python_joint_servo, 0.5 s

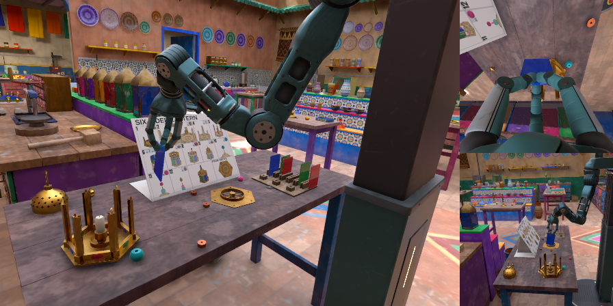R joints -46 16 114 -43 -109 -112, 412 236 252, 14 13 -98, -76 65 -2, 1, tips 0 -7 152, 7 4 152, -10 6 153. Torso joints 799. Base. Camera -268 599 466, 70 -65 -29, -66 -75 6
arm.servo_j([-0.798, 0.281, 1.992, -0.757, -1.906, -1.961])
arm.gripper.move(0.001)
arm.move_thumb(0.000, -0.007, 0.152)
arm.move_index(0.007, 0.004, 0.152)
arm.move_middle(-0.010, 0.006, 0.153)
torso.move(0.799)
base.move(0.000, 0.000, 0.000)

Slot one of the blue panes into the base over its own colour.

arm.servo_j([-0.923, 0.586, 1.543, -0.695, -1.865, -2.039])
arm.gripper.move(0.000)
arm.move_thumb(0.000, 0.004, 0.145)
arm.move_index(-0.009, -0.005, 0.142)
arm.move_middle(0.009, -0.006, 0.140)
